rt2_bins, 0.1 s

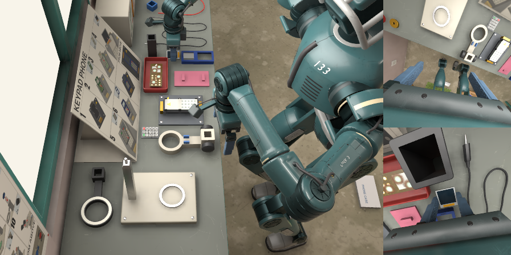R 441 -373 13, 0 0 -100, -15 -99 0, 42. L 393 140 237, 0 0 -100, 0 -100 0, 110. Base. Camera 619 741 1177, -13 -55 -82, -98 18 3

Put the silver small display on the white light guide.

0 128 128 135 128 128 128 168 128 128 128 128 128 128 0 128 128 128
